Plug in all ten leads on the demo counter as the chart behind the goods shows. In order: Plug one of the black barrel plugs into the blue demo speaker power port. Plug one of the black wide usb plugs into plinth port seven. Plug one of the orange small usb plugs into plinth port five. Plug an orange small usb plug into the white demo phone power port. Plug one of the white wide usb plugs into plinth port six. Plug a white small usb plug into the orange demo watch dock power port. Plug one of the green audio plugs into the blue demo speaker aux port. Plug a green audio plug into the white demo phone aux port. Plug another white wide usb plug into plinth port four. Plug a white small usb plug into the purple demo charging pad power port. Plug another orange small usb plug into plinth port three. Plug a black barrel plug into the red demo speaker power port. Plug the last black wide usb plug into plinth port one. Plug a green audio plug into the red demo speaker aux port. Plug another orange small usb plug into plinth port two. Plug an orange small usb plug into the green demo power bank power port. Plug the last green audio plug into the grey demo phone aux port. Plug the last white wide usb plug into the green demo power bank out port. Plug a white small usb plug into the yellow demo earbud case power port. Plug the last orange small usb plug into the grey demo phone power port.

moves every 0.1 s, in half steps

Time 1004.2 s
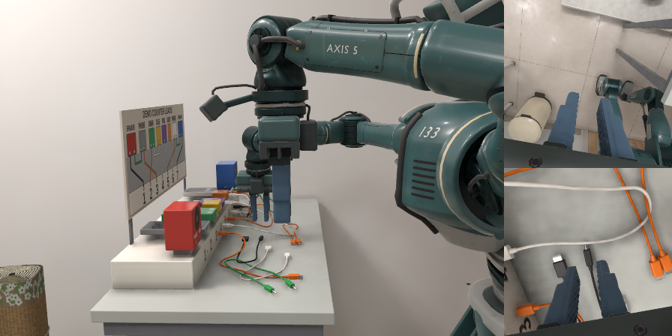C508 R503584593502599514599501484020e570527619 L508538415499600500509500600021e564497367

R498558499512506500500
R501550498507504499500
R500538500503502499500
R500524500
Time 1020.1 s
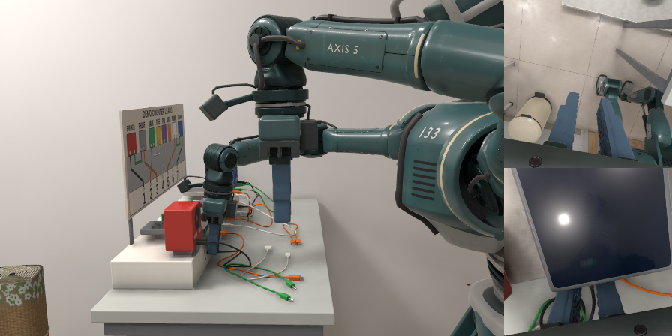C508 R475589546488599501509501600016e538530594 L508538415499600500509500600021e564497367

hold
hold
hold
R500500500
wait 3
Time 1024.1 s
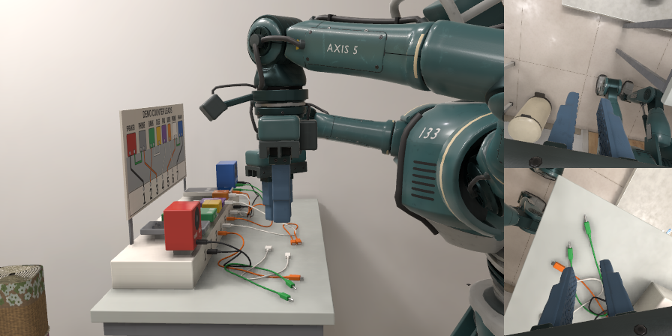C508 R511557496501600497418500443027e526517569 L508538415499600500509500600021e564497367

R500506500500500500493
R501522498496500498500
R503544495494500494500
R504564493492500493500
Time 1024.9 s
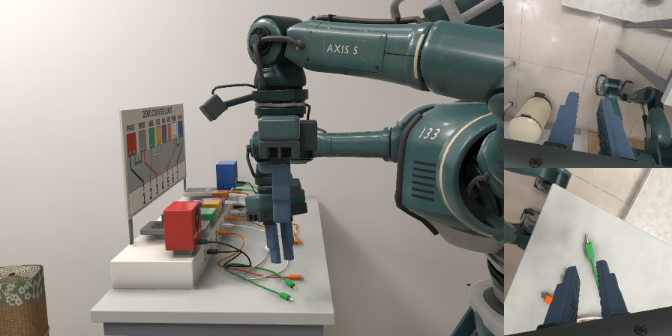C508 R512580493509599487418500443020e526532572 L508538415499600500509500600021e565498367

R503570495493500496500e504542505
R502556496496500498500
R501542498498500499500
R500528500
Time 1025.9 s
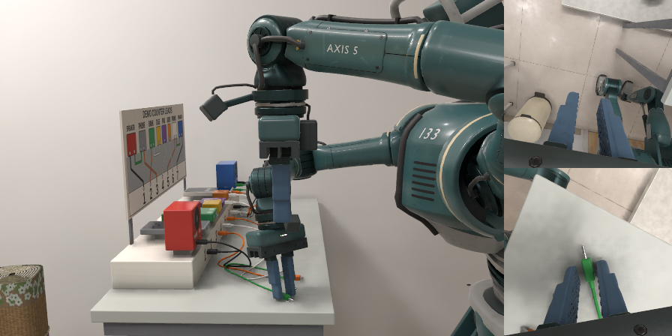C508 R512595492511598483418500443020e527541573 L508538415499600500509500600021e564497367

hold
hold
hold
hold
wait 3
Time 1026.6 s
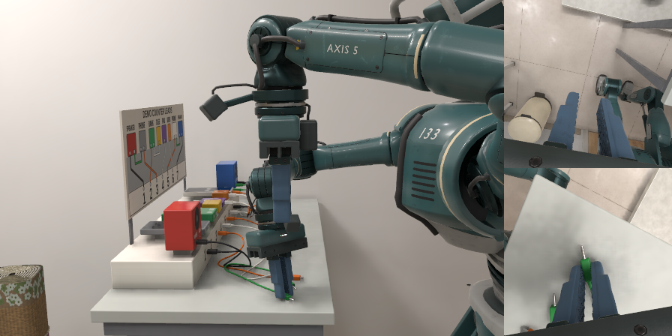C508 R512595492511598483418500443009e527541573 L508538415499600500509500600021e564497367

R500486500500506500500
R498466499500512500500
R497436501500522500500
R496416503500534500500
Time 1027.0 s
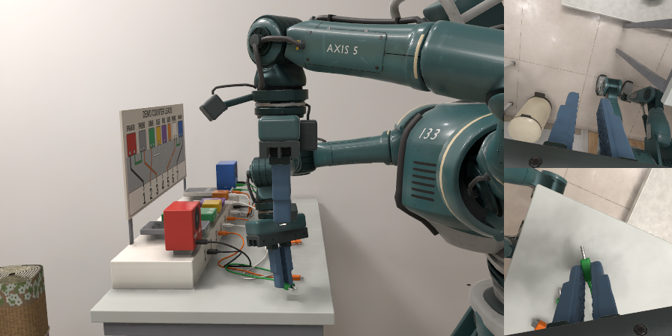C508 R512587492509598482413500452009e527537574 L508538415499600500509500600021e564497367

R493414510501548498500
R487426516501556498500e506456519
R480452523500558500500e511464526
R478476529500560500500
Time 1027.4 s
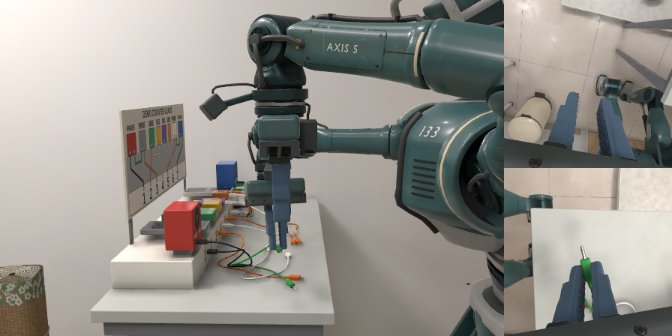C508 R509571496502598480401500490009e528528578 L508538415499600500509500600021e564497367

R478492531500560500500
R479496534500560500500
R485500535500560500500
R488500534500560500500
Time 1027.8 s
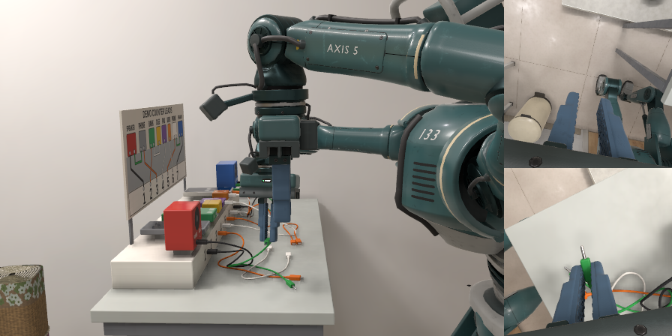C508 R505570503493598481406500535009e532527584 L508538415499600500509500600021e565498367

R493500535500560500500
R494502536500560500500e514488524
R490502535501560498500
R478502536501560498500
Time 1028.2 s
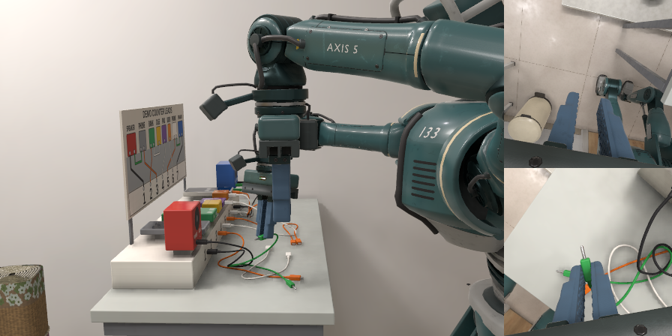C508 R504570511486598486432500573009e535525589 L508538415499600500509500600021e564497367

R464506537500560500500
R449506539500560500500
R437510541500560500500
R428510541500560500500
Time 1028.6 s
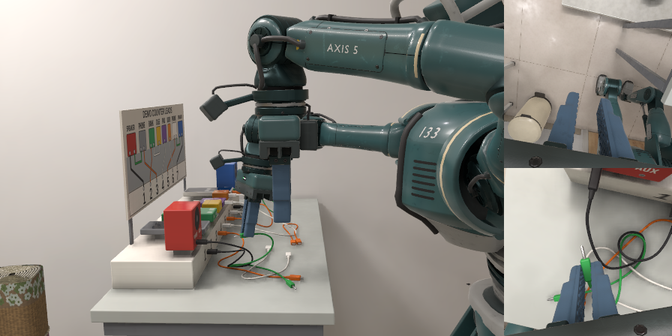C508 R493572520482598494472501596009e535525590 L508538415499600500509500600021e564497367

R430510537499554502500
R437508532501544503500e492498486
R454506523502532501500e493492487
R472502514502520501500
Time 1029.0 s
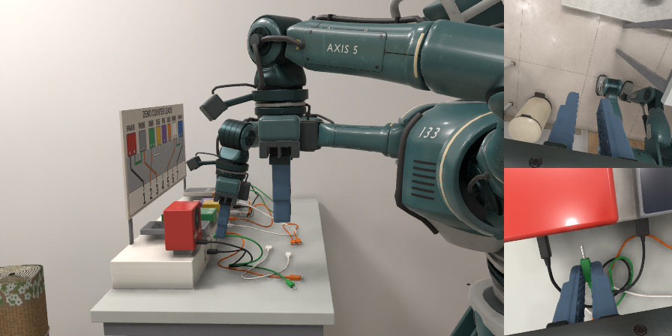C508 R480574527480598500506501600009e533525587 L508538415499600500509500600021e564497367

R487500507
R496500503499502502500
hold
hold
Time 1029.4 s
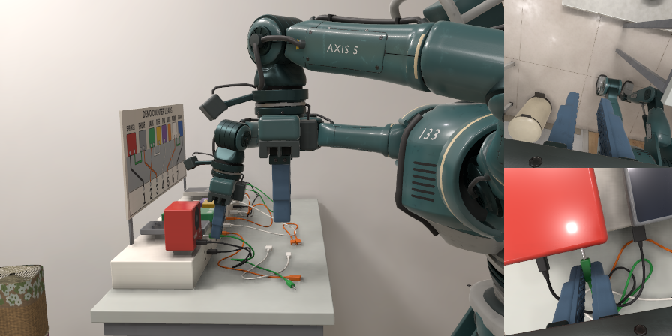C508 R478574527480598501510501600009e533525587 L508538415499600500509500600021e565498367

hold
R497500501
R493500501501500498500
R491500500
R491500500
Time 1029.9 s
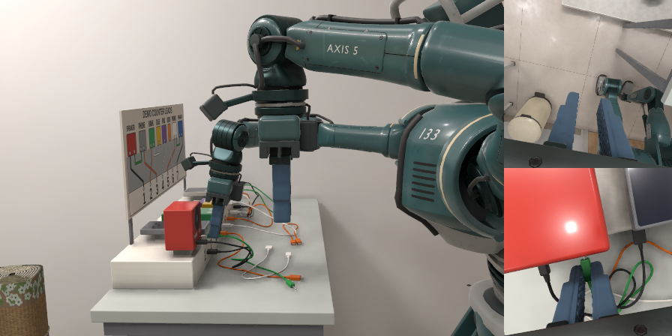C508 R477574528480598501510501600009e533525586 L508538415499600500509500600021e564498367

R491500500
R490500501
R488500500
R488500500
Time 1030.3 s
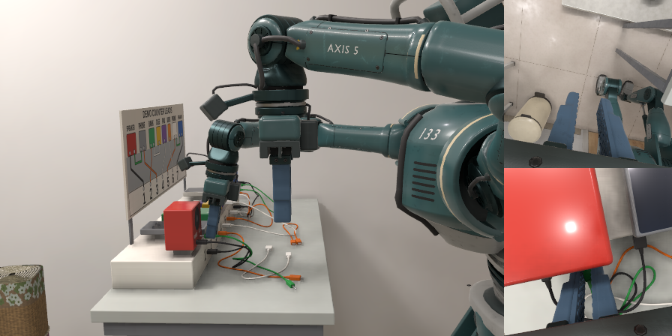C508 R475574528481598501510500600009e532525585 L508538415499600500509500600021e565498367

R486500501
R486500501
R484500500
R481500501
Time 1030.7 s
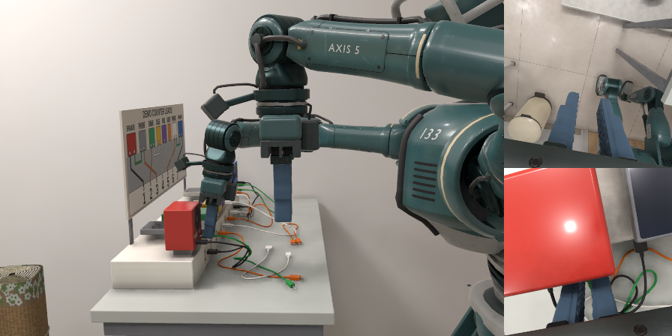C508 R474574528482598502510500600009e532525584 L509538415499600500509500600021e565498367

R480500503
R481500501
R476500503
R471500503
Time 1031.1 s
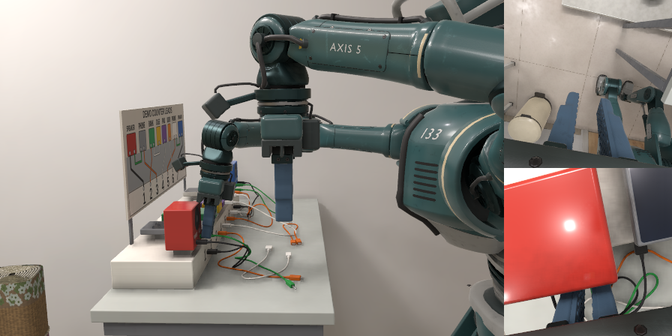C508 R473574528483599502509500600009e531526583 L509537415499600500509500600021e565498367

R496502500499500502500
R496502500499500506500
R496502500500500504500
hold
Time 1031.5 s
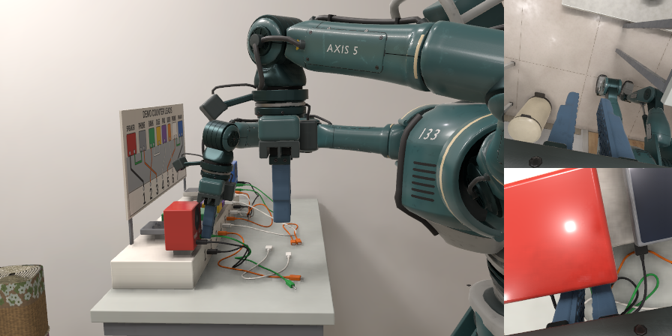C508 R473574528482598502509500600009e531526584 L508538415499600500509500600021e564498367

hold
hold
R496500500498500504500
R498500499
hold
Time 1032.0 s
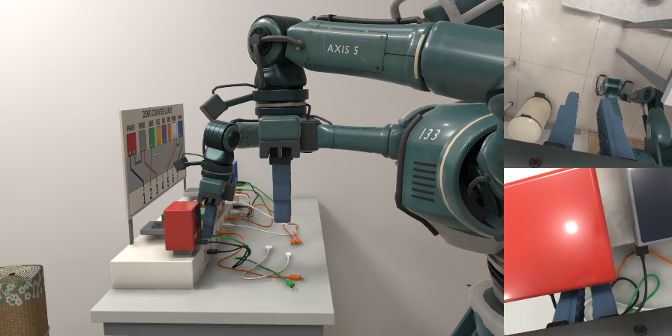C508 R473574528481598501509501600009e532526584 L508538415499600500509500600021e564498367

hold
R498500499499500502514
R498500499499500502511
R500500500
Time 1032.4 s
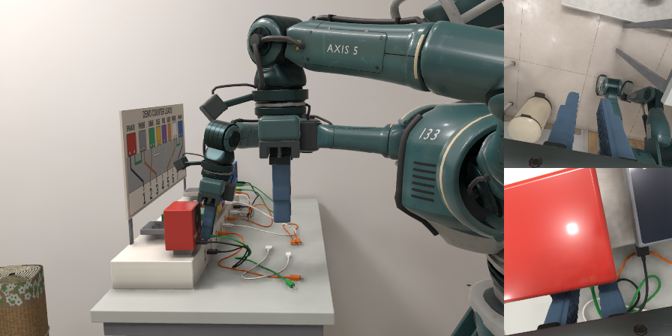C508 R473574528480598501509501600020e532526585 L508538415499600500509500600021e565498367

hold
R502494501
R503486499
R510474503501496498500
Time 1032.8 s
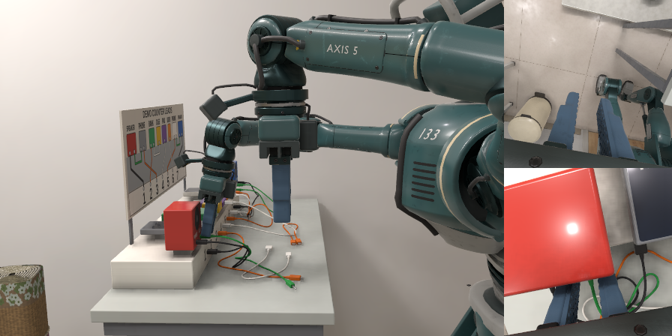C508 R474572528480598501509501600020e532525585 L508538415499600500509500600021e564498367

R522462510501490498500
R539464528501474498500
R557480554500452496500
R567492573501436494500
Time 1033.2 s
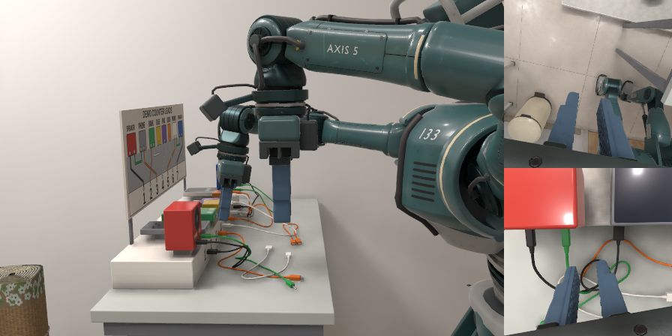C508 R484566536483598496482500598020e538523593 L508538415499600500509500600021e565498367

R572500580502428492500e567504577
R574502581505426491500
R574500581504426493500
R573500583504428493500
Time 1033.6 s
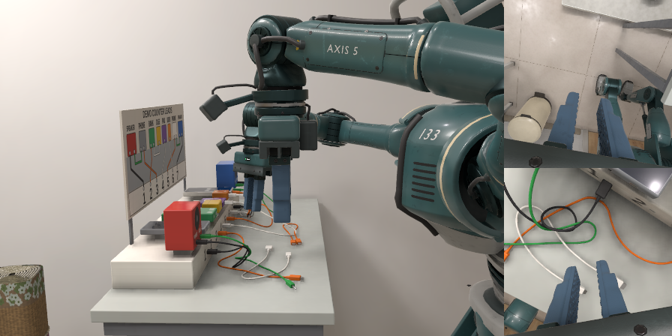C508 R500566554490599491433500574020e554525610 L508538415499600500509500600021e565498367

R572502585506428494500
R572502585507426495500
R574504586507426495500
R566510579506432497500
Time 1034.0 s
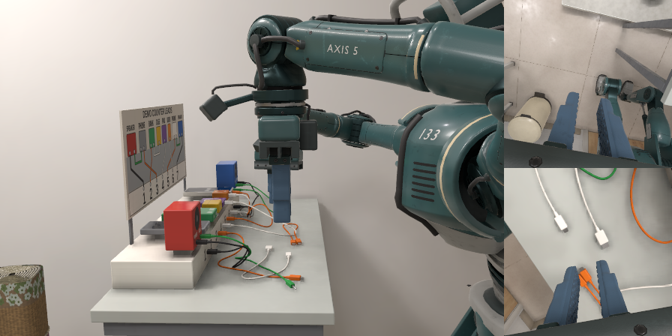C508 R516566572497600493404499528020e573528620 L508538415499600500509500600021e565498367

R559520568505442498500
R542528548505458498500
R521528525503476499500
R506520510503490499500
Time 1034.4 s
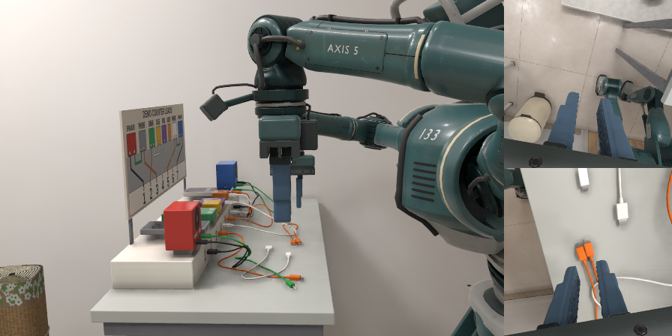C508 R524572581499600495400499502020e586530623 L508538415499600500509500600021e565498367

R501510503
hold
R500500500
hold
R499506497497502501500
R499520493493506501500
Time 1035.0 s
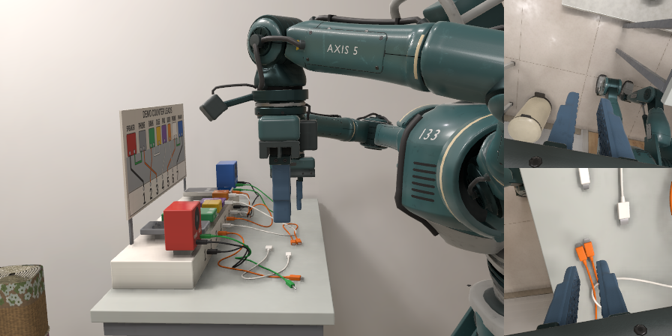C508 R524573581499600495400499502020e586530623 L508538415499600500509500600021e564498367

R498538487488510500500
R496552482484514500500
R494560481481514501500
R495560484485512503500
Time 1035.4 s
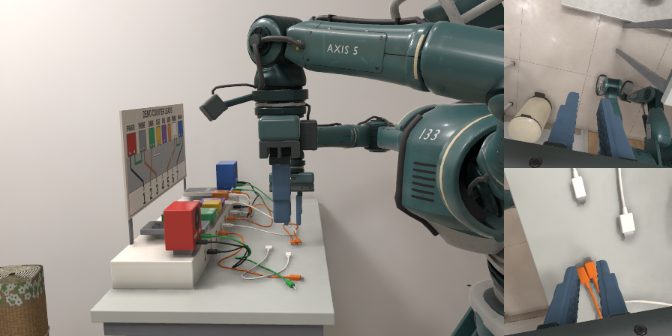C508 R523584577498599484401500511020e588532624 L508538415499600500509500600021e564498367

R497552489490510501500
R498542495
R499532497
R500520500
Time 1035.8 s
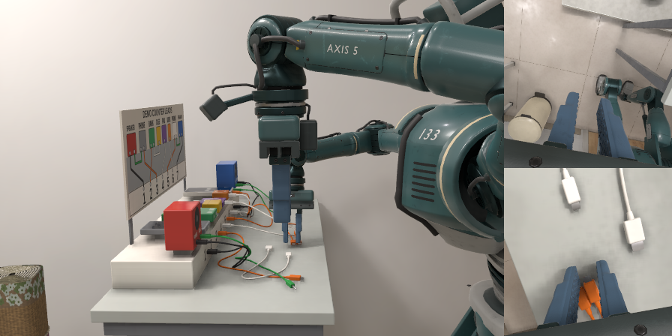C508 R522593576497598480401500515020e589534624 L508538415499600500509500600021e565498367

R500510500
hold
R500502500
hold
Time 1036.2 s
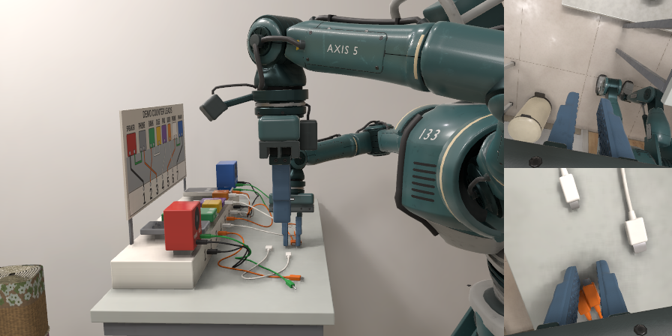C508 R522595576496598480401500515020e589534624 L508538415499600500509500600021e564498367

hold
R495500502500502500500
R486500504500506500500e493494501
R481498506500508500500
R478498506499510502500
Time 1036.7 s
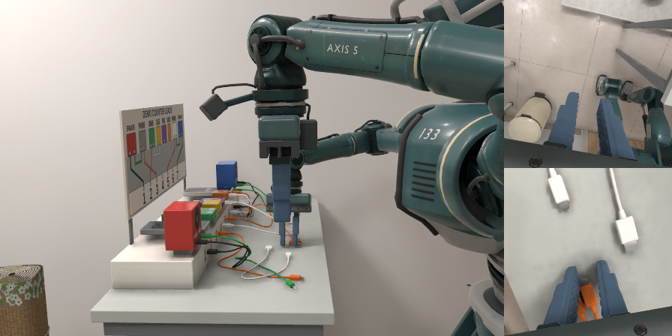C508 R520595576496598480402500519020e587533624 L508538415499600500509500600021e564498367

R479500505499510502500
R482500504500508500500
R489500503
R495500502500502500500
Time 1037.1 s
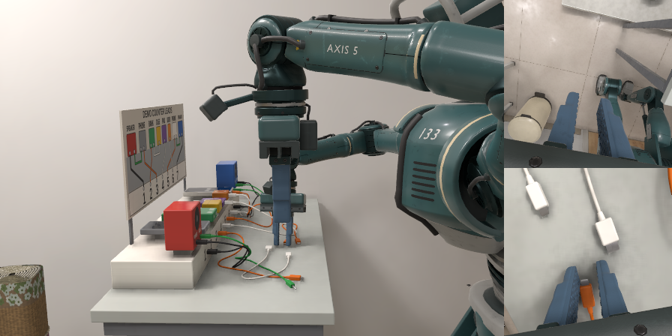C508 R516595577495598480403500524020e585534623 L508538415499600500509500600021e564498367

R497500501
hold
hold
hold
hold
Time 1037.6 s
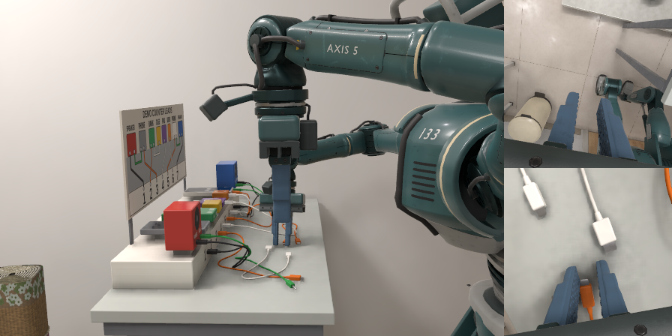C508 R516595577494598480403499525020e585534623 L508538415499600500509500600021e564498367

R503500499500504500500
R505500498500506500500
R505500498500506500500
R504500500500506500500
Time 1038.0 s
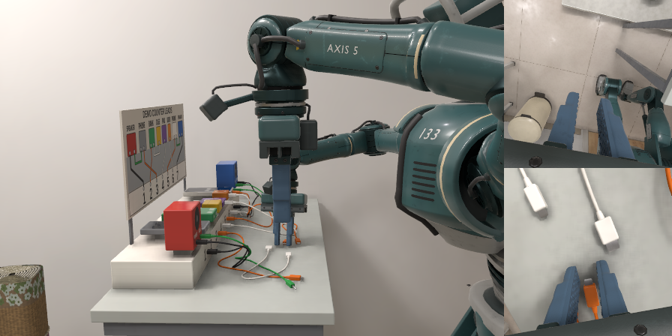C508 R517595577494598480404500529020e586534623 L508538415499600500509500600021e564498367

R506500506500504500500
R507500513500504500500
R506500519
R505500523
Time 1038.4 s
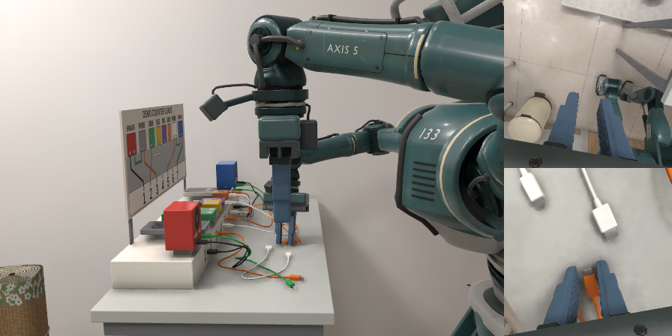C508 R518595580493598480405499531020e588533624 L508538415499600500509500600021e564498367

R505500521
R504500518
R503500511
R502500505
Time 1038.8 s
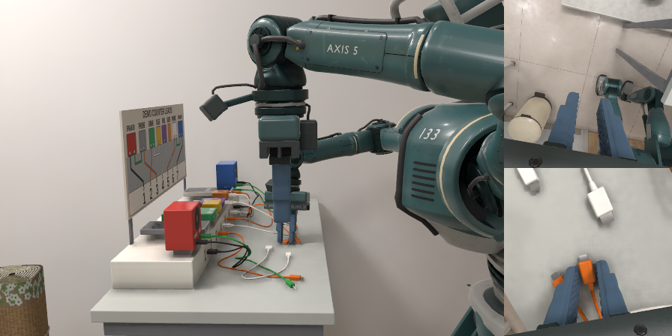C508 R519595583493598480405499531020e591533624 L508538415499600500509500600021e564498367

hold
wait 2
R500500500500500500480
hold
hold
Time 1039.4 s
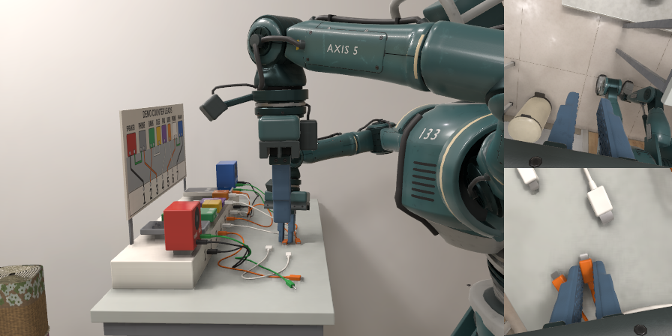C508 R519595584493598480405499531012e591533624 L508538415499600500509500600021e564498367

hold
hold
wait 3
R500486500500504500500
R500466500500512500500
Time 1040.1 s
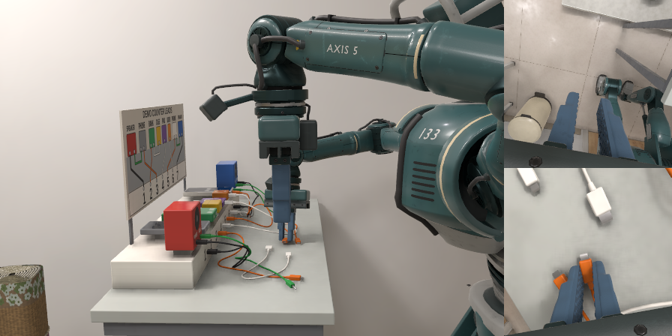C508 R519592584493598481406499533012e591533624 L508538415499600500509500600021e564498367

R497438501500522500500
R494416499500532500500
R489410492500542500500
R481420485500552500500
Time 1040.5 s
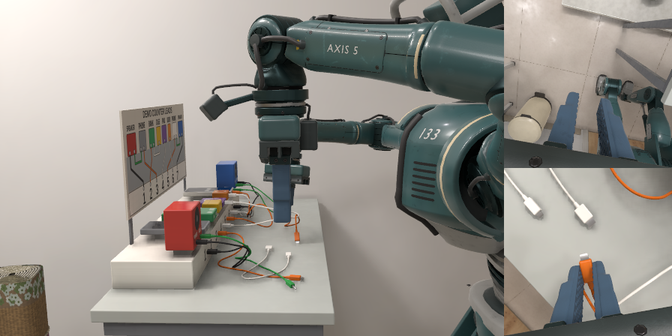C508 R517575583487598483418499558012e591531624 L508538415499600500509500600021e564498367

R471450473499556497500
R466480466498558499500e455490491 Le500500500
R471494461500558500500
R478498461500558500500
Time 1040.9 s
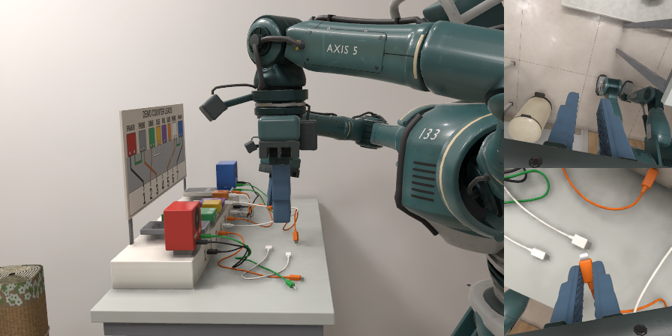C508 R511570575482598490451500587012e583529623 L508538415499600500509500600021e564498367

R466502461500560500500
R447502464499558502500
R423502470499552502500
R409508475500546500500
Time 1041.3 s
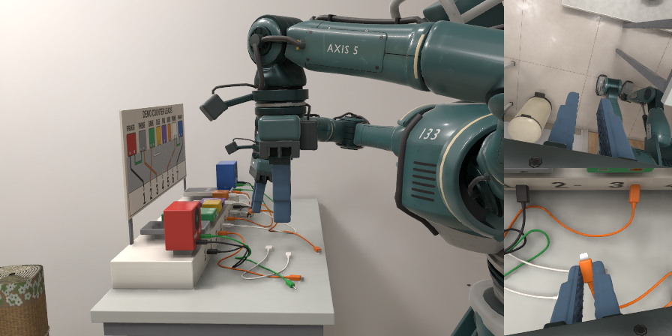C508 R497570568479598498490500600012e568529618 L508538415499600500509500600021e564498367

R410528481500538500500e424504459
R421550487499530502500e439512465
R442566494499518502500e461516475
R462568498499508502500e477522483 Le499502502
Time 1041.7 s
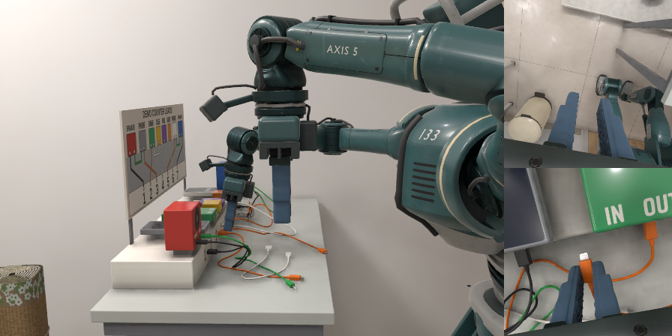C508 R482582566480598501509501600012e554531610 L508538415499600500509500600021e565498367

R479552500
R492534502
R497516501
R500504500500500500500
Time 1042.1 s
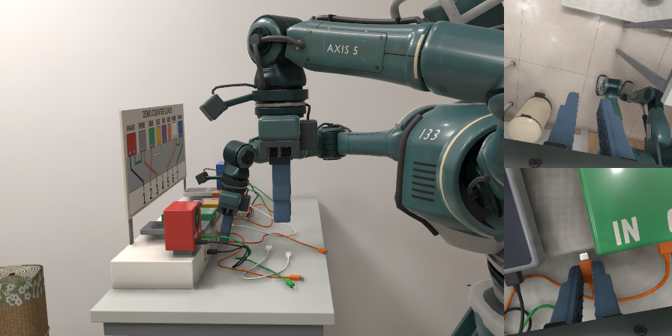C508 R480588566479598501510501600012e552534609 L508538415499600500509500600021e565498367

hold
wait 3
R496500500
R491500500
R488500500
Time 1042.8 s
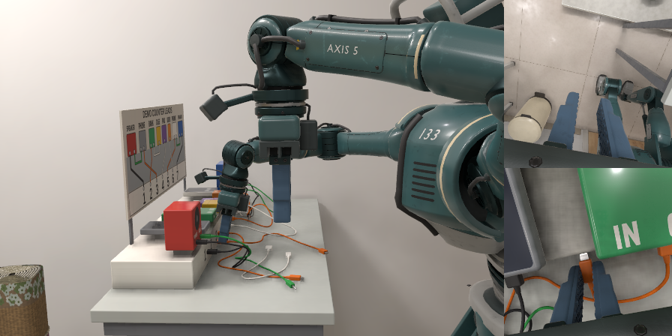C508 R479588566479598501510501600012e552534608 L508538415499600500509500600021e565498367

R488500500
R488500500
R487500502502502501500
R485500503
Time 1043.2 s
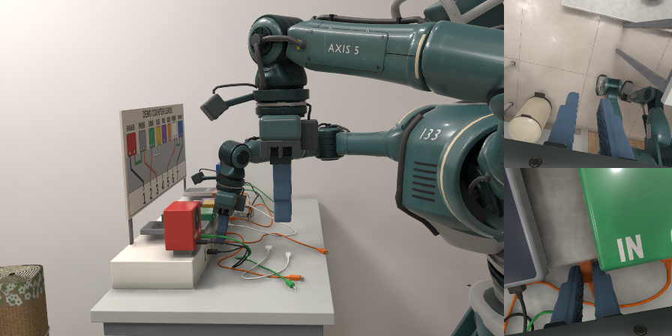C508 R477588566480598501510501599012e550534607 L508538415499600500509500600021e565498367

R483500502
R478500502
R478500502
R497502501499500502500
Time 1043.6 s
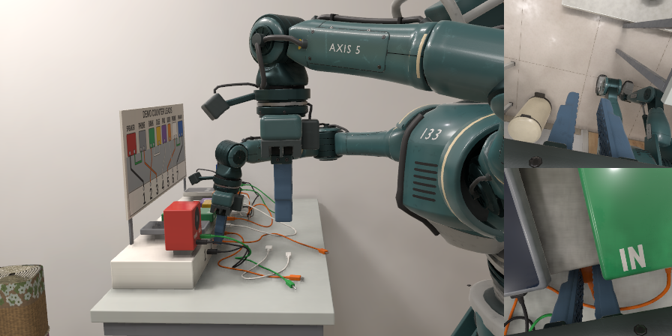C508 R476588566482598502510500599012e549534606 L509537415499600500509500600021e564498367

R499500502500500504500
hold
R497500501
hold
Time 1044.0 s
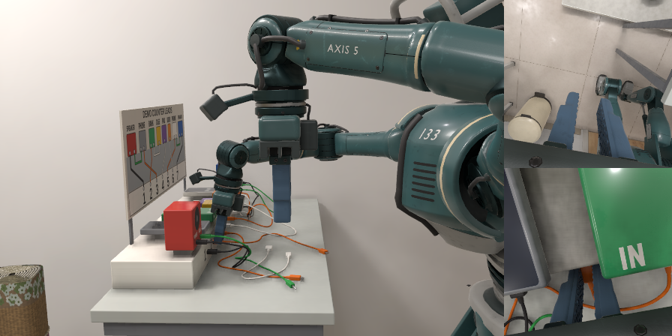C508 R476588566480598502510500599012e550534606 L508538415499600500509500600021e565498367

hold
R500500500
hold
R503500499499500502500
hold
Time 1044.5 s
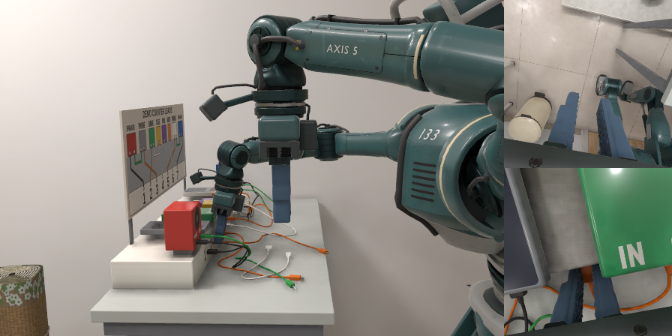C508 R476588566479598502510501599012e550534607 L508538415499600500509500600021e565498367

hold
R503500499501500498514
R503500499501500498511
hold
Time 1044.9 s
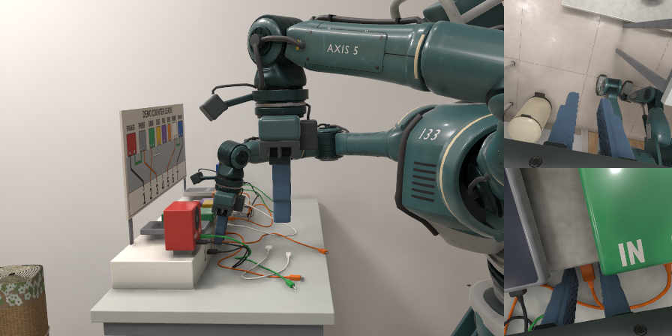C508 R477588566480598502510500599023e550534607 L508538415499600500509500600021e565498367

hold
R500498500
R500490500
R503478499
R507460499500498500500
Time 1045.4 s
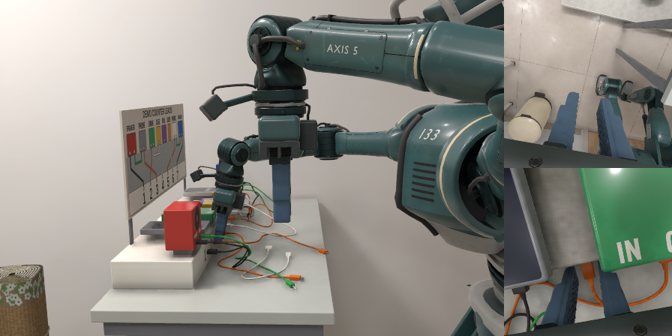C508 R477586566480598502510500599023e550534607 L508538415499600500509500600021e565498367

R514444499500492500500
R533440498501472498500
R553448495500452496500
R565468494501436494500
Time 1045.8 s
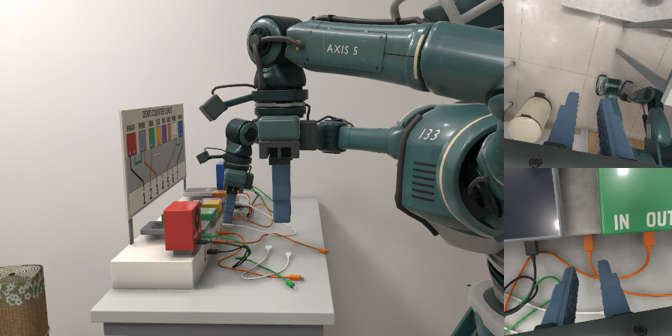C508 R484574565481598498490500599023e554530610 L508538415499600500509500600021e564498367

R572488493502428492500e540492526
R572500493502428492500
R572500493503428495500
R574502494503426495500
